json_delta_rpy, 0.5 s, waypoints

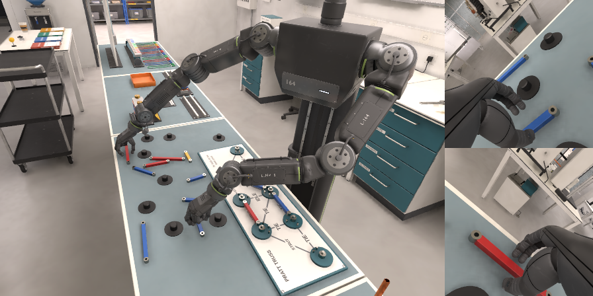R 434 -651 14, -1 0 -100, 85 -52 0, 31, tips 13 17 105, 20 61 106, 5 61 105, -9 34 55, -18 33 50. L 530 -116 44, 0 0 -100, -85 53 0, 30, tips 13 -18 104, 19 -61 105, 5 -61 105, -8 -34 56, -18 -33 50. Base. Camera 980 321 737, -66 -51 -55, -63 77 3

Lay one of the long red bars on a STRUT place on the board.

{"right": {"position": {"x": -0.1, "y": -0.1, "z": -0.1}, "grip": 0.13, "thumb": {"thumb_x": 1.1, "thumb_y": 15.6, "thumb_z": -1.0}, "index": {"index_x": -1.5, "index_y": -5.5, "index_z": 0.0}, "middle": {"middle_x": -2.2, "middle_y": -7.5, "middle_z": 0.0}, "ring": {"ring_x": 0.0, "ring_y": 0.0, "ring_z": -0.2}, "little": {"little_x": 0.2, "little_y": 0.0, "little_z": 0.0}}, "left": {"position": {"x": -0.3, "y": -0.2, "z": 0.1}, "thumb": {"thumb_x": -0.5, "thumb_y": -0.6, "thumb_z": -0.6}, "middle": {"middle_x": 0.1, "middle_y": -0.2, "middle_z": -0.1}, "ring": {"ring_x": 0.0, "ring_y": 0.0, "ring_z": 0.1}, "little": {"little_x": 0.1, "little_y": -0.3, "little_z": 0.2}}, "base": {"forward": 0.0, "left": 0.1, "turn_left": 0.0}}
